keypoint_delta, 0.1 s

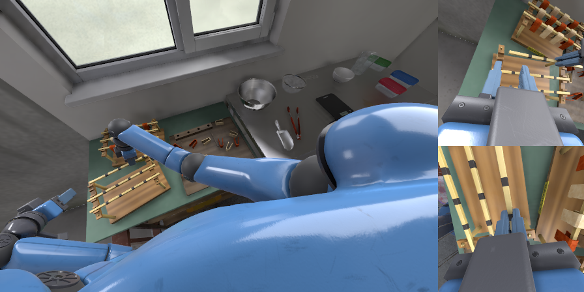R -422 648 291, -26 95 -17, -55 0 84, 8. L -547 538 106, -28 70 66, 85 -14 50, 34. Base. Camera 827, 0 86 51, 100 0 0

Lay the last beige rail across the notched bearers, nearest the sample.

R470507480497500508506500494 B500500500
